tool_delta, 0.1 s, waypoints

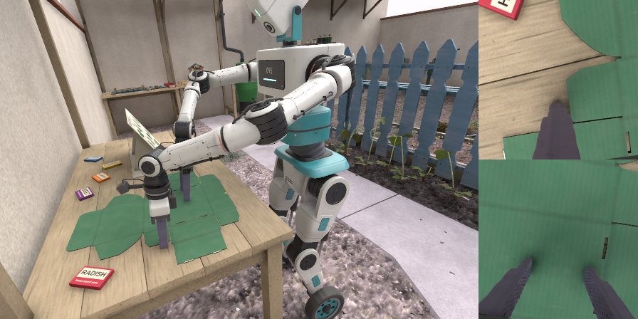R -256 493 830, -13 99 -5, -35 0 94, 75. L -262 497 553, -10 99 -4, -34 0 94, 0. Base. Camera 510, -3 40 91, 100 8 0

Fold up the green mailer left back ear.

R497502513499499500501 L501502502500498500501 B500500500
